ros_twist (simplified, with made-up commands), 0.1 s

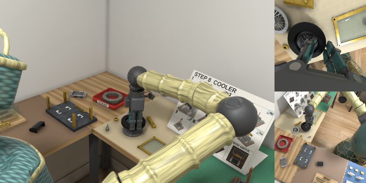R 694 -229 70, 0 0 -100, -92 -39 0, 32. Camera -397 -453 820, 87 18 -47, 23 -97 6

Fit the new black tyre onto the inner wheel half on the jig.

twist: {linear: {x: 0.000, y: 0.000, z: 0.000}, angular: {x: 0.00, y: 0.00, z: 0.00}}
gripper: {position: 0.039}
